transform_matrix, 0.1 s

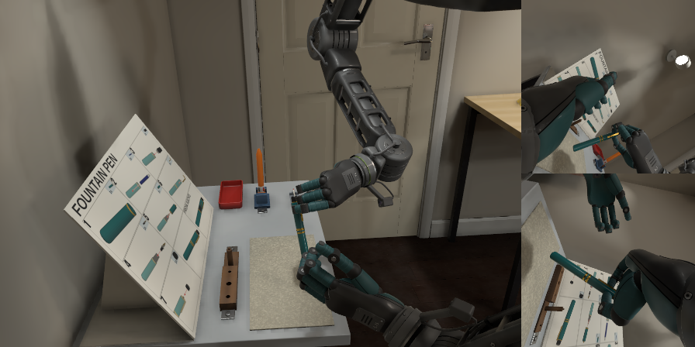R 255 -51 142, 92 -14 -37, 26 92 30, 2, tips 20 34 106, 18 57 108, 6 45 63, -10 43 56. L 194 84 149, 10 -95 30, -98 -14 -11, 0, tips 65 -95 80, 23 -81 105, 5 -84 111, -13 -79 106. Base. Camera 309 643 559, 0 -90 -44, -100 3 -6
right matrix: -0.299 0.261 0.918 0.255 0.375 0.917 -0.138 -0.051 -0.878 0.303 -0.371 0.142; gripper: 0.002; thumb: 0.020 0.034 0.106; index: 0.018 0.057 0.108; middle: 0.006 0.045 0.063; ring: -0.010 0.043 0.056
left matrix: -0.149 -0.983 0.104 0.194 0.288 -0.144 -0.947 0.084 0.946 -0.111 0.305 0.149; gripper: 0.000; thumb: 0.065 -0.095 0.080; index: 0.023 -0.081 0.105; middle: 0.005 -0.084 0.111; ring: -0.013 -0.079 0.106
base: 0.000 0.000 0.000

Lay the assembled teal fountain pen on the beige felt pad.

right matrix: -0.357 0.414 0.837 0.257 0.518 0.834 -0.191 -0.055 -0.777 0.365 -0.512 0.136; gripper: 0.000; thumb: 0.020 0.043 0.101; index: 0.020 0.048 0.103; middle: 0.006 0.045 0.062
left matrix: -0.149 -0.983 0.104 0.193 0.289 -0.144 -0.946 0.084 0.946 -0.111 0.306 0.149; index: 0.023 -0.080 0.105; ring: -0.014 -0.079 0.106
